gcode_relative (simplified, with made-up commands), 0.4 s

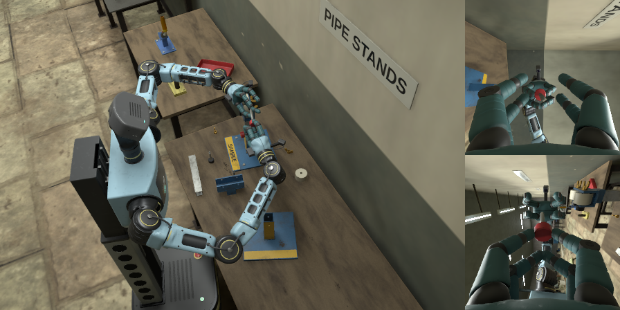R 467 123 1174, -23 97 9, -3 9 -100, 21, tips 19 -18 130, 19 20 131, -19 5 126, -19 -5 126. L 497 214 1180, 50 -86 -1, 0 -1 100, 45, tips 19 31 131, 19 -30 132, -19 -30 131, -19 31 131. Base. Camera 354 -992 2375, 2 64 -77, 99 -13 -8

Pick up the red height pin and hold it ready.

T1 G91 G1 X0.0 Y0.0 Z0.0 A0.0 B0.0 C0.0 S6.7
T2 G91 G1 X0.3 Y16.1 Z1.0 A0.0 B0.0 C0.0 S47.3
